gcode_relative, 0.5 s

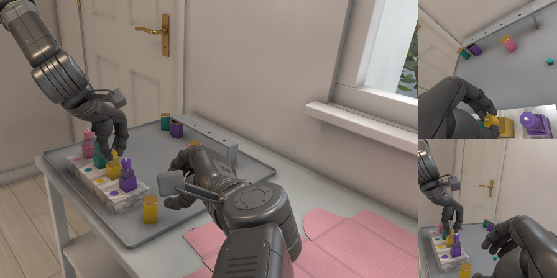R 430 -185 159, -9 71 -70, 66 57 50, 36, tips 15 21 124, 21 72 125, 4 72 125, -12 73 122, -28 75 109. L 460 75 97, 0 0 -100, -90 -44 0, 12, tips 16 -33 124, 24 -60 126, 6 -60 125, -10 -42 57, -22 -41 51. Base. Camera 149 -551 472, 62 65 -44, 74 -68 5

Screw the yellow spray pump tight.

T1 G91 G1 X0.0 Y0.0 Z0.0 A0.0 B0.0 C0.0 S36.6
T2 G91 G1 X-0.7 Y0.3 Z-0.7 A-0.2 B0.2 C-51.9 S0.0
T2 M100 (thumb) -1.2 4.9 1.5
T2 M100 (index) 0.5 -2.4 0.5
T2 M100 (middle) 0.1 -2.4 0.8
T2 M100 (ring) -0.9 -0.8 -0.5
